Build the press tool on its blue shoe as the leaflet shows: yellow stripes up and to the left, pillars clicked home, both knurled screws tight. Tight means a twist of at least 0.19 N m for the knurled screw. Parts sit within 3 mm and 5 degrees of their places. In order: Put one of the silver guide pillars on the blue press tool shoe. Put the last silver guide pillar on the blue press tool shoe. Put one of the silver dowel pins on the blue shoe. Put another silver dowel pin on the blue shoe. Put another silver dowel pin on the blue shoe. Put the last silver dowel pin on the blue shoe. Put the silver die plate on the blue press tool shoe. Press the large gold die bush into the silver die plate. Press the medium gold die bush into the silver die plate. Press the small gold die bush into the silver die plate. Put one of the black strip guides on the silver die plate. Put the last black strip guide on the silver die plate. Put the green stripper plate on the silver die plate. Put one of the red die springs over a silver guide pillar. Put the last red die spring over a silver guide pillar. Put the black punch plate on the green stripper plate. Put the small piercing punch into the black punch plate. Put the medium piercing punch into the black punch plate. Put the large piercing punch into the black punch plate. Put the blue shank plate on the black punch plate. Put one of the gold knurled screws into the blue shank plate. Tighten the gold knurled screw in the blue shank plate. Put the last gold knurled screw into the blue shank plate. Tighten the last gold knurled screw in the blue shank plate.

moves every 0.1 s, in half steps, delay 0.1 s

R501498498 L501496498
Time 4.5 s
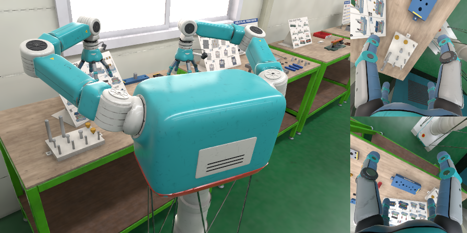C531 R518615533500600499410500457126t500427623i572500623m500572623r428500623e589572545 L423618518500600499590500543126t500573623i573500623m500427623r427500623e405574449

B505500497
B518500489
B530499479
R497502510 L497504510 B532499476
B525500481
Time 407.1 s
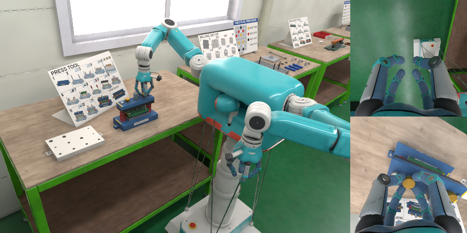C531 R472658566502600499406501466021t500483624i518500624m500517624r483500624e496590634 L569644411499600499401499511026t500520623i519500623m500481623r481500623e639598397

Rt500506497i491500496m500491496r508500496
R500500500t500517490i476500485m500475484r523500485
Rt500526483i464500473m500464472r534500472
Rt500521487i470500480m500471480r528500480
R502498499500512500500r527500481
R502498499500532500500
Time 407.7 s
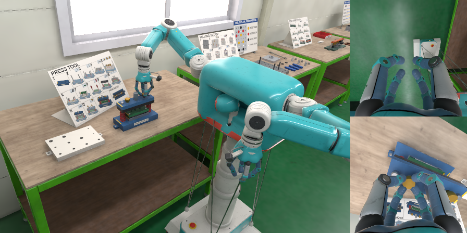C531 R472659566502600499406501467017t500484622i517500623m500515623r486500622e495590634 L569644411499600499401499511026t500520623i519500623m500481623r481500623e639598397

R500498500500546500500t500520488
R500496500500550500500t500523486i468500477m500468477r530500478
R500496500500552500500t500525483i465500473m500466473r533500474
R500498500500552500500t500528481i462500469m500463469r536500470
R500498500500552500500
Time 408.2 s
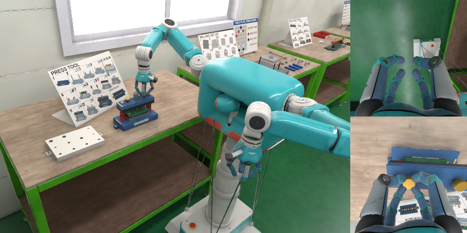C531 R472659566502600499400502510017t500484622i516500623m500515623r486500622e496590634 L569644411499600499401499511026t500520623i519500623m500481623r481500623e639598397

R500496500500552500500i463500470
R500496500501540502500t500527481
R500496500501520502500
hold
hold
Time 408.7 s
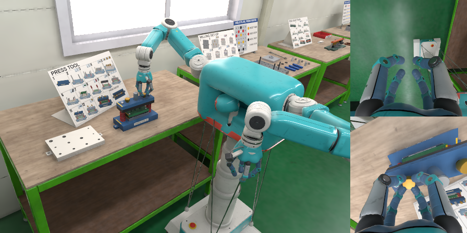C531 R472659566501600499408502540017t500485622i516500622m500515623r486500622e496590634 L569644411499600499401499511026t500520623i519500623m500481623r481500623e639598397

Rt500521487i470500479m500470479r529500479
Rt500508497i488500495m500488495r511500495
Rt500499500i501500500m500501500r499500500
Rt500498500i502500500m500502500r498500500
Rt500497499i503500499m500503499r498500499
Rt500497499i504500499m500504499r497500499
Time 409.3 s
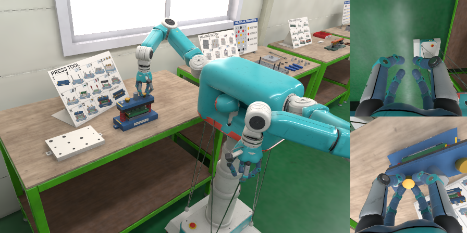C531 R472658566501600499409502541023t500481623i519500623m500518623r483500623e496590634 L569644411499600499401499511026t500520623i519500623m500481623r481500623e639598397

Rt500494500i505500500m500506500r493500500
Rt500496500
Rt500497501r496500501
hold
R501496502
R501482502
